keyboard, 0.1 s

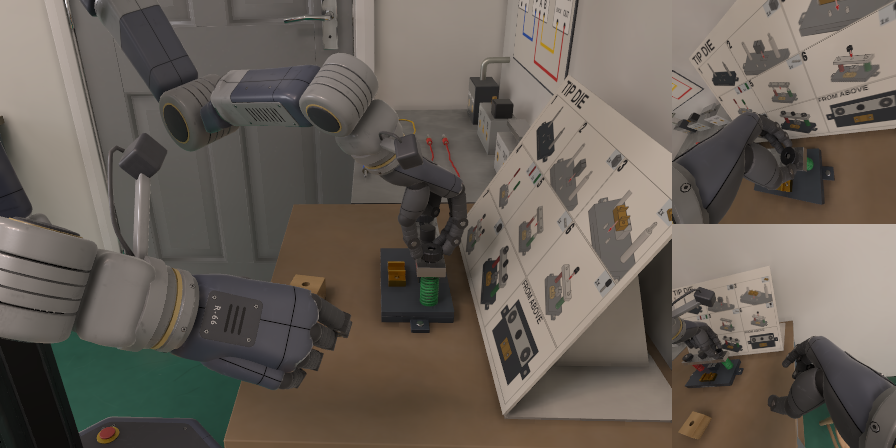R -39 317 430, 24 67 71, 95 0 -32, 31, tips 15 15 125, 15 79 125, 6 44 74, -10 40 66, -21 39 60. L 110 365 654, 1 100 0, -91 1 -41, 23, tips 14 -26 124, 24 -65 126, 5 -64 125, -10 -43 56, -22 -42 51. Base. Camera 468, -1 45 89, 100 3 0

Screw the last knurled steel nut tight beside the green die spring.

R> x1 L> e4 x15
